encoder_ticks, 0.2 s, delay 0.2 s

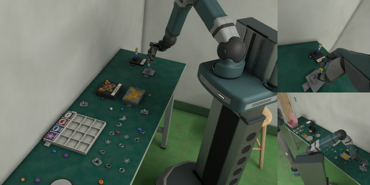R joints 87 54 109 -23 29, 114 -570 106, 29 -10 -95, -34 -94 0, 25, tips 15 27 125, 24 67 125, 6 66 125. Torso joints 777. Base. Camera 965 846 1083, -39 -70 -60, -89 45 6
3043,2666,3284,1781,2373,25,15,27,125,24,67,125,6,66,125,777,0,0,2048

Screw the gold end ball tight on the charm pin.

3033,2660,3254,1845,2159,25,15,27,125,24,67,125,6,66,125,777,0,0,2048
